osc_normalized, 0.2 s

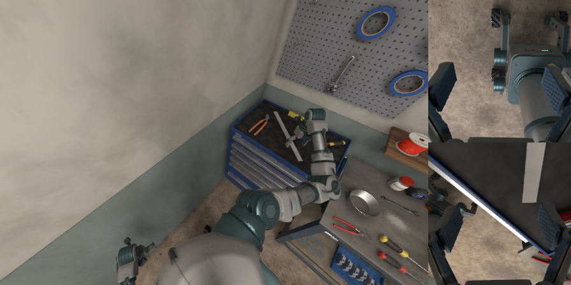R 38 -762 1071, -1 0 -100, -68 -74 1, 87. L 321 175 738, 0 0 -100, 0 -100 0, 96. Base. Head -48 52. Camera 35 -62 1763, 41 -46 -79, -74 -67 0

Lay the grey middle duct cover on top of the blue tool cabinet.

[-0.002, 0.259, 0.040, -0.005, 0.000, -0.002, -1.00, 0.000, 0.000, 0.000, 0.000, 0.000, 0.000, -1.00, 0.000, 0.000, 0.000, 0.000, 0.000]
